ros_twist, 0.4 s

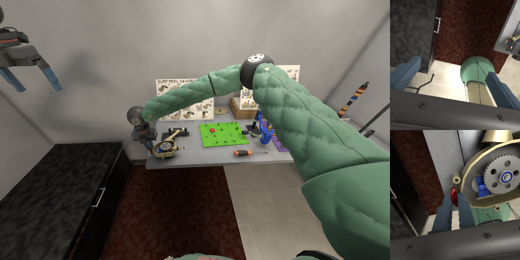R 626 207 878, 1 -3 -100, -4 -100 3, 12. L 603 498 1233, 0 0 -100, 0 -100 0, 110. Base. Head -4 41. Camera 128 -1 1425, 75 -5 -66, -7 -100 0

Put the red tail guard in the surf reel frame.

right_twist: {linear: {x: 0.001, y: 0.002, z: -0.007}, angular: {x: 0.00, y: 0.00, z: 0.00}}
right_gripper: {position: 0.000}
left_twist: {linear: {x: 0.000, y: 0.000, z: 0.000}, angular: {x: 0.00, y: 0.00, z: 0.00}}
left_gripper: {position: 0.110}
cmd_vel: {linear: {x: 0.000, y: 0.000}, angular: {z: 0.000}}
head: {pan: 0.00, tilt: 0.00}
